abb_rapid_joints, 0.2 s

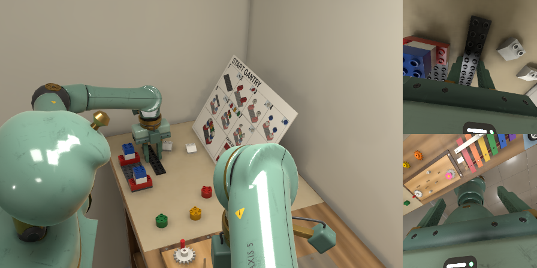R joints 138 27 -85 105 -99 126 -141, 403 -83 319, 0 0 -100, 0 -100 0, 110. L joints 95 110 -98 86 120 -88 108, 272 687 15, 1 0 -100, 96 29 1, 31. Torso joints 214. Base. Camera 304 -441 821, 9 84 -54, 99 -10 1
T_ROB_R: MoveAbsJ [137.8,27.2,-84.6,105.3,-99.1,125.9,-141.3], vmax, fine, tool0;
T_ROB_R: g_MoveTo 110.0;
T_ROB_L: MoveAbsJ [95.1,109.5,-97.8,85.7,120.4,-87.7,107.9], vmax, fine, tool0;
T_ROB_L: g_MoveTo 30.6;
Set_torso [214.5];
Set_base [0.0,0.0,0.0];

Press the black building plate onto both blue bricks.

T_ROB_L: MoveAbsJ [95.0,109.7,-97.5,85.8,120.5,-88.0,108.0], vmax, fine, tool0;
T_ROB_L: g_MoveTo 0.0;
Set_base [0.1,0.0,0.0];
